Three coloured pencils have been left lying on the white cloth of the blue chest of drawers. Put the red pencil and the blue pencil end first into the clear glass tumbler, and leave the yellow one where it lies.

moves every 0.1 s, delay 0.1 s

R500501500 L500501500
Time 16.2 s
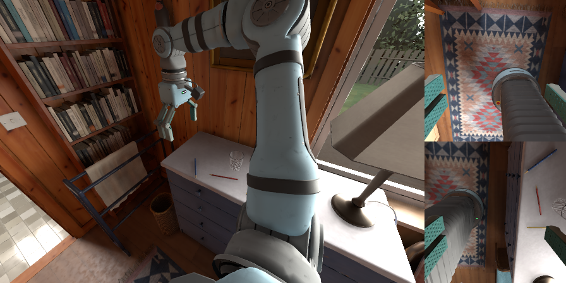C536 R476564357500600500550500586120e524500322 L359623248500600500551500586120e409581219

R501502501
R506505505500501500500
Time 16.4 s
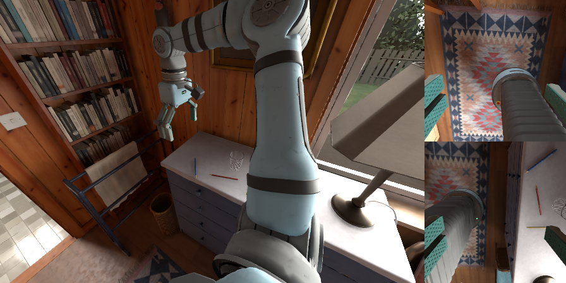C536 R476564357500600500550500586120e524500322 L359623248500600500551500586120e409581219

R515511511500503500500
R524518518501506499500
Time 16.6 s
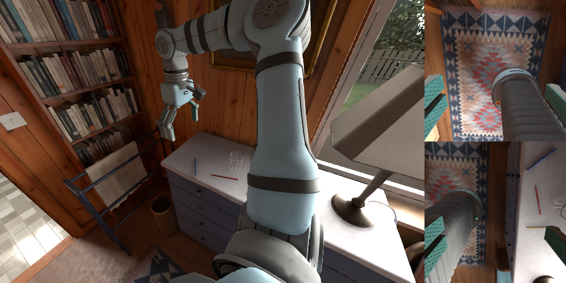C536 R479566359500600500552500585120e527502324 L359624248500600500551500586120e409581219

R531526524502508499500
R535535528502509499500
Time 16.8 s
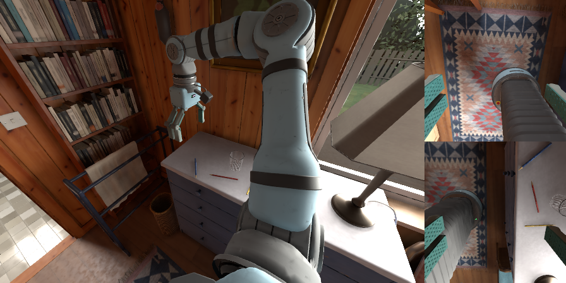C536 R485570364500600501557499582120e533507328 L359624248500600500551500586120e409581219

R536544529502510499500
R533552527503510499500
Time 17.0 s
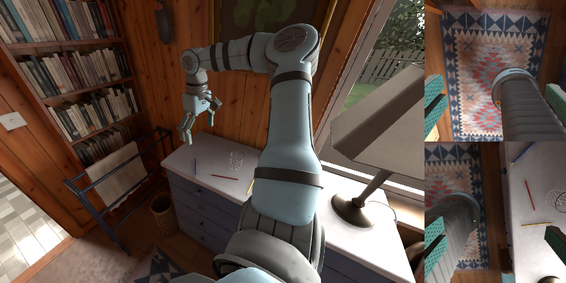C536 R492579370500600501562499578120e540516334 L359623248500600500551500586120e409581219

R528560523504511500500
R520564519505511501500
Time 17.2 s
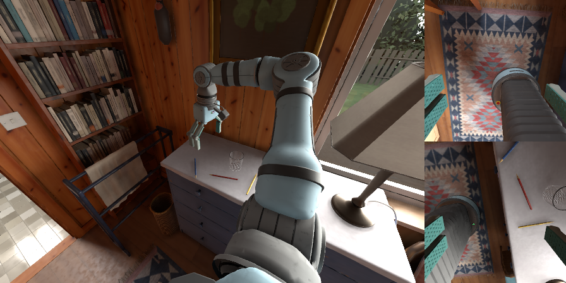C536 R498591375499600503568499573120e547529338 L359623248500600500551500586120e409581218

R511564514506511502500
R502562509506510503500
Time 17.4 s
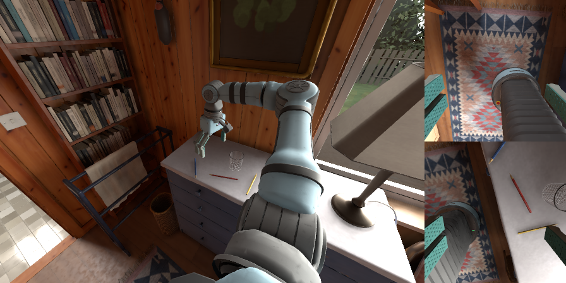C536 R501605378497600506574498568120e552544341 L359623248500600500551500586120e409581218

R493556503506509503500e506561502 Le500499499
R488548500506508504500
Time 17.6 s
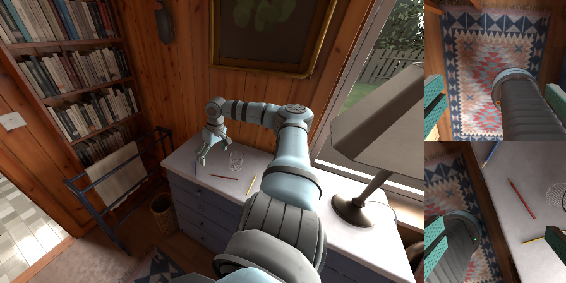C536 R500617379495599509578498562120e554558341 L359623248500600500551500586120e409581218

R485539498505507504500
R485530497504506504500
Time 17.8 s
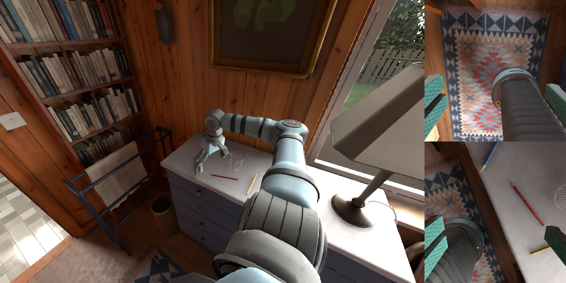C536 R497625379492599513581499558120e553569341 L359623248500600500551500586120e409581219

R488519497503505503500
R494511498502503502500
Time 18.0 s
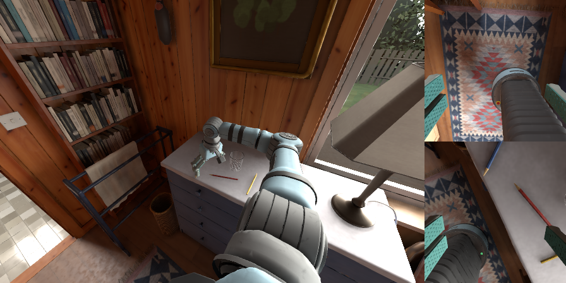C536 R495629379491598515584500555120e552575340 L359623248500600500551500586120e409581219

hold
hold
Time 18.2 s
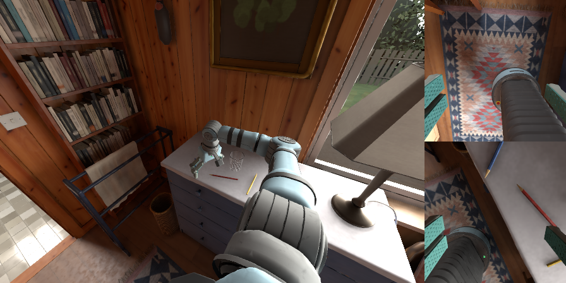C536 R494630378490598516584500554120e553575340 L359623248500600500551500586120e409581219

R494504508500504500460
R486508518500509500460
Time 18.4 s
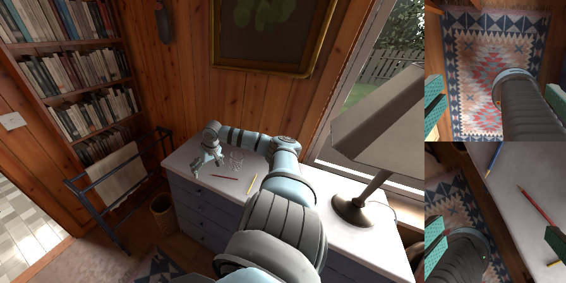C536 R494631380490598516585500553120e551579340 L359623248500600500551500586120e409581219

R476512529501516500460
R470516535501521500460
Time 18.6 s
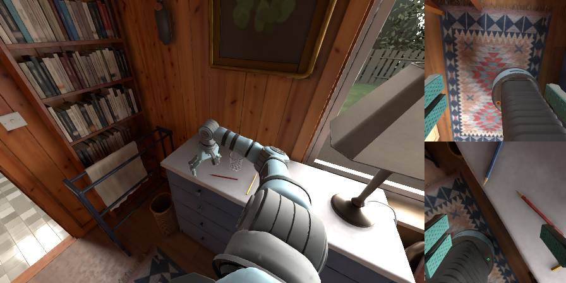C536 R489632386491598516590501544095e539589339 L359623248500600500551500586120e409581219

R467522536501523500460
R471526531502522499461
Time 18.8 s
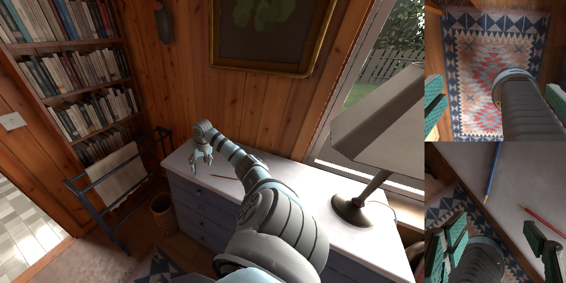C536 R483637393494599516596502528055e523594338 L359623248500600500551500586120e409581218

R481528520503516499500
R490527510504510499500
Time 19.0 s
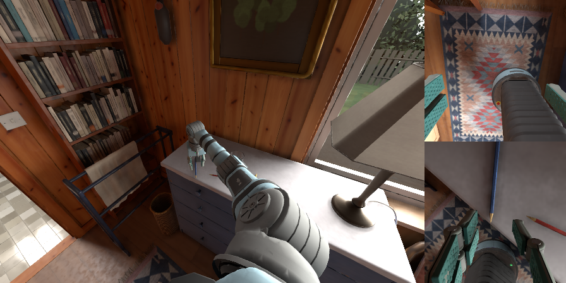C536 R479643398497599516599501516036e513593338 L359624248500600500551500586120e410581218

R496518504
R499507502503502500500
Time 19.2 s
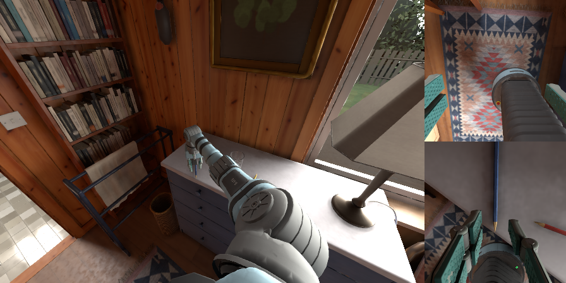C536 R478647399498598518599500512036e510594337 L359624248500600500551500586120e409581219

R500502501
hold
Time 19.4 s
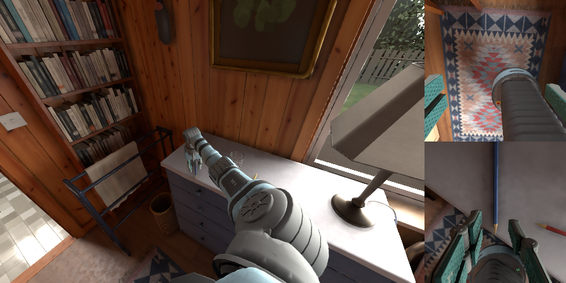C536 R477647399498598519599500511036e510594337 L359623248500600500551500586120e409581219

R500503500
R500512501
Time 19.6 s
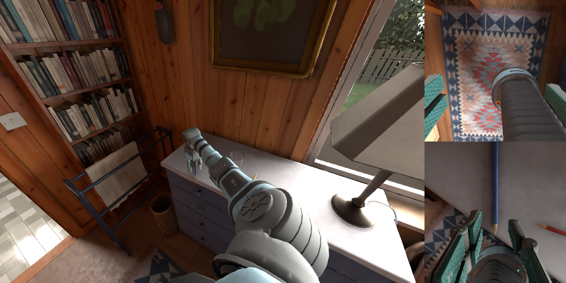C536 R478648399498598519599500511036e510594337 L359623248500600500551500586120e409581219

R500522502
R500524501
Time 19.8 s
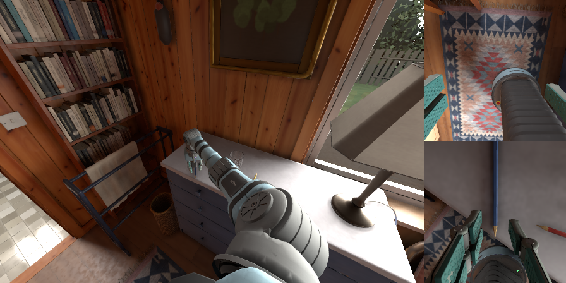C536 R478652400498598519599500511036e509594337 L359623248500600500551500586120e409581219

R500521500
R500515500
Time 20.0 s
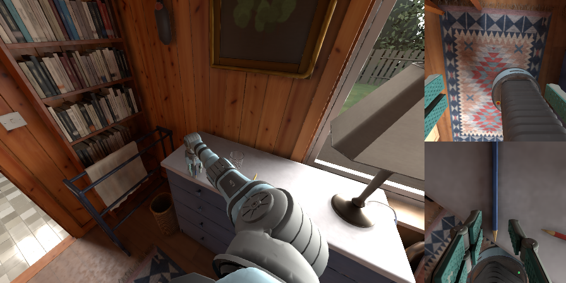C536 R478656400498598519599500511036e508595336 L359623248500600500551500586120e409581219

R500510500
hold
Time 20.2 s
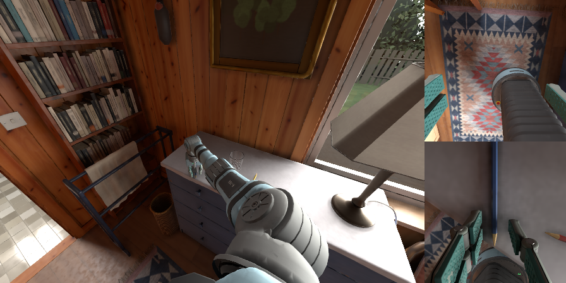C536 R478658400498598519599500511036e507595336 L359623248500600500551500586120e409581219

hold
hold
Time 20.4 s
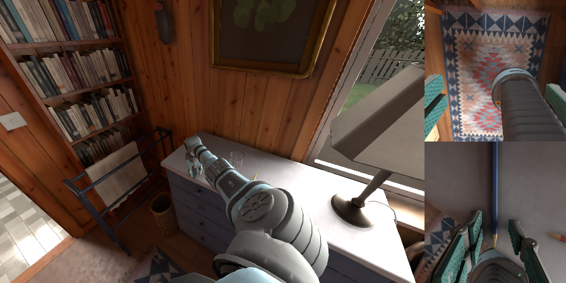C536 R478658400498598519599500511036e507595336 L359623248500600500551500586120e409581219

R500503500499500500464
hold
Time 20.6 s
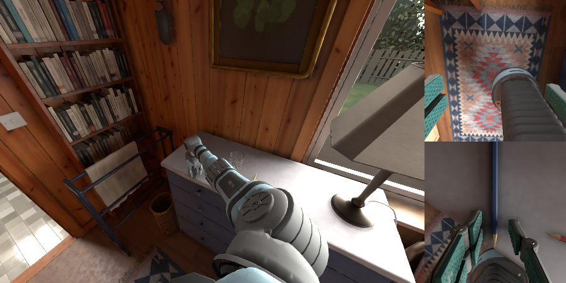C536 R478658400498598519599500511035e507594336 L359623248500600500551500586120e409581219

hold
hold
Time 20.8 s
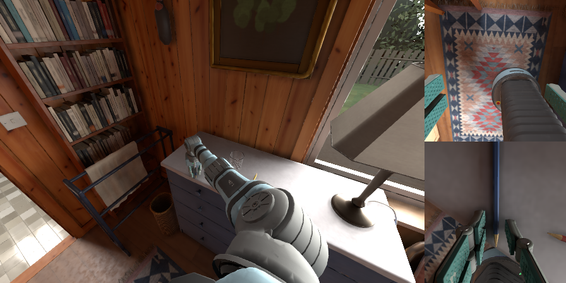C536 R478658400498598519599500511008e507594336 L359624248500600500551500586120e409581219

hold
hold
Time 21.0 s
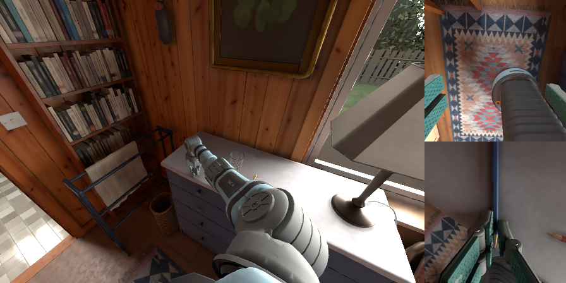C536 R478659400498598519599500511006e507594336 L359623248500600500551500586120e409581219

R500499501500499499500
R501487502499494498500
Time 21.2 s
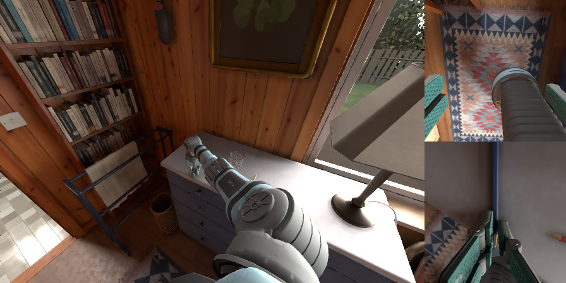C536 R478658400498598519599500511006e506594336 L359623248500600500551500586120e409581219

R504473505498488496500
R514464509498480491500
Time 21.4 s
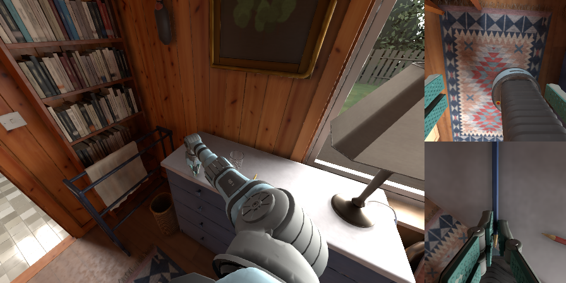C536 R478653401499598518598498519006e507592337 L359623248500600500551500586120e409581219

R524460512498473486500
R531463514499469483500
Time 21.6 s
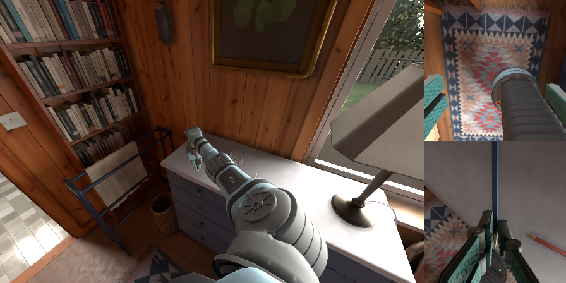C536 R483644403505598517592489538006e507588340 L359623248500600500551500586120e409581219

R535469514499470481500
R537472514499470480500
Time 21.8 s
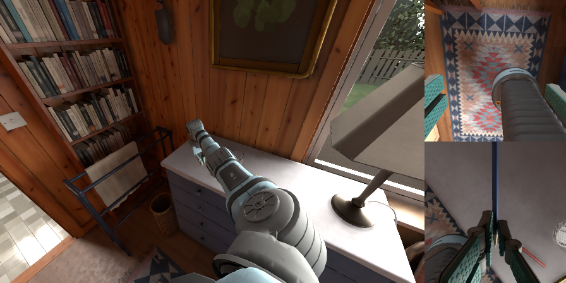C536 R490638406513597519579478557006e508585341 L359623248500600500551500586120e409581219

R538475514498471479500
R540475513497471478500
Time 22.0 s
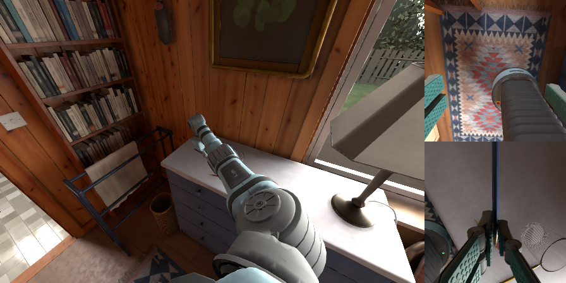C536 R498632409523595521561469573006e509583342 L359623248500600500551500586120e409581219

R541475512496471477500
R541475511495473476500
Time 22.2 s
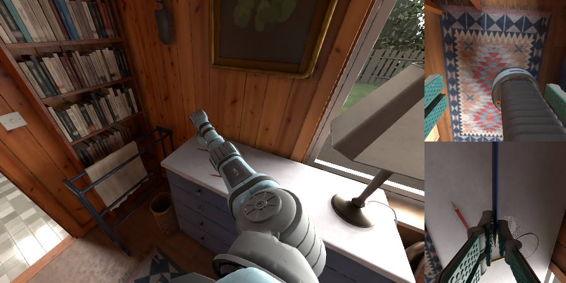C536 R506627412533591524539463584006e512583343 L359624248500600500551500586120e409581219

R541475510494474475500
R540474509493475475500
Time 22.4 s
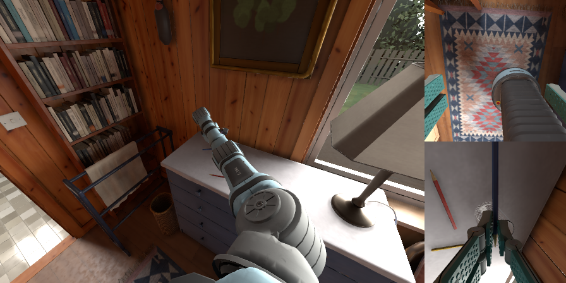C536 R515621414543586528516463591006e514582343 L359623248500600500551500586120e409581219

R539474508492476474500
R537473506491477473500
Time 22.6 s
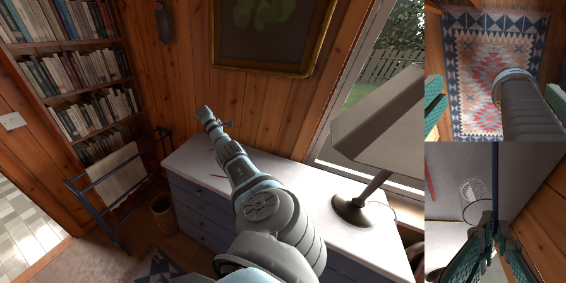C536 R523616416552579532493467594006e517583344 L359623248500600500551500586120e409581219

R535473505490478473500
R532475503490478473500
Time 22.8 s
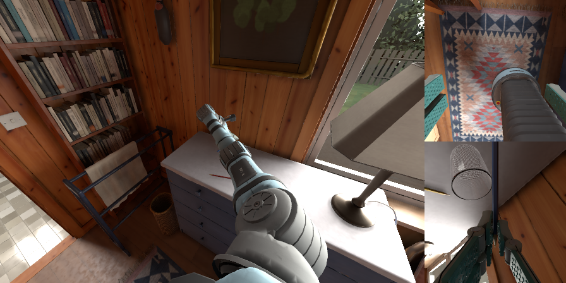C536 R530610417561571536472477593006e520584343 L359623248500600500551500586120e409581219

R527478502492478473500
R516485500495479477500
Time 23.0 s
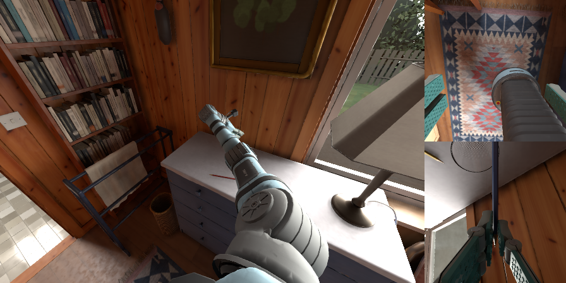C536 R536605417567560543454490588006e527586342 L359624248500600500551500586120e409581219

R506494498497484484500
R501499498498490491500
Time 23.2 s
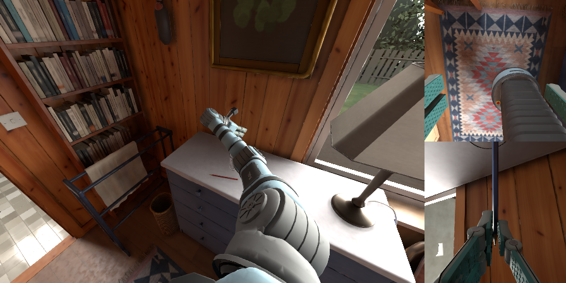C536 R537603417568553550442498582006e532587341 L359623248500600500551500586120e409581219

hold
hold
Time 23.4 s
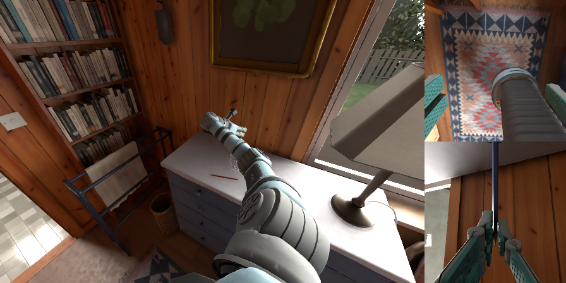C536 R537603417568551552439500580006e533588341 L359623248500600500551500586120e409581219

hold
hold
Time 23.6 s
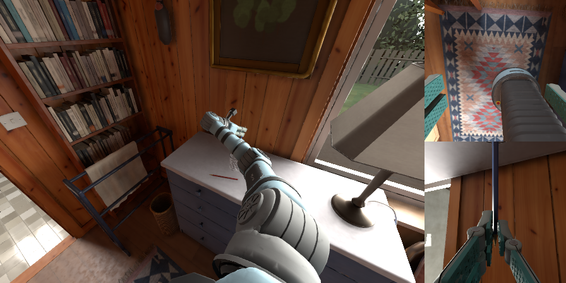C536 R537603417568552552440500580006e534588341 L359623248500600500551500586120e409581219

R501501500
R502502500
hold
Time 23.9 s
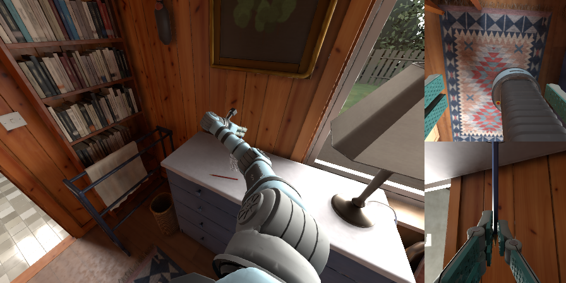C536 R537603417568552552440500580006e534588341 L359623248500600500551500586120e409581219

hold
hold
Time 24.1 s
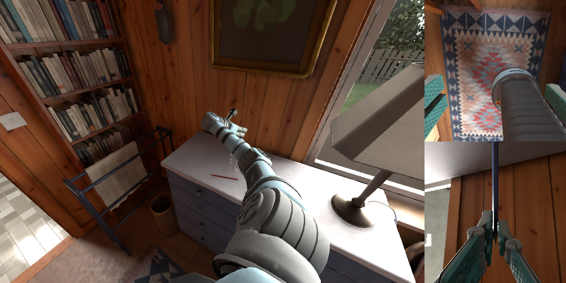C536 R537604417568552552440500580006e534588341 L359623248500600500551500586120e409581219

R499513500
R499526500
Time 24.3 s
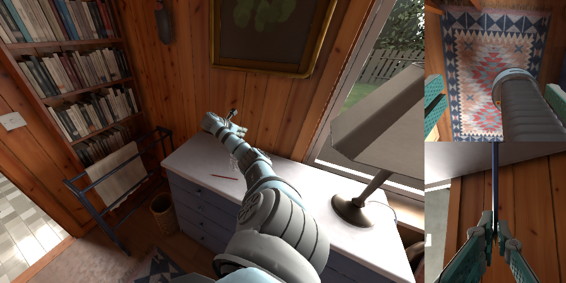C536 R537604417568552552440500580006e533588340 L359623248500600500551500586120e409581219

R499539500
R500545500
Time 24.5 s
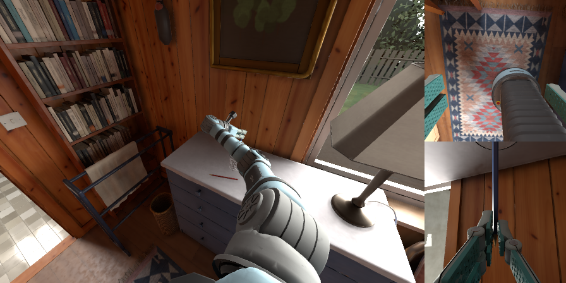C536 R537610417569551551440500580006e532591339 L359623248500600500551500586120e409581219

R499542499
R499532499
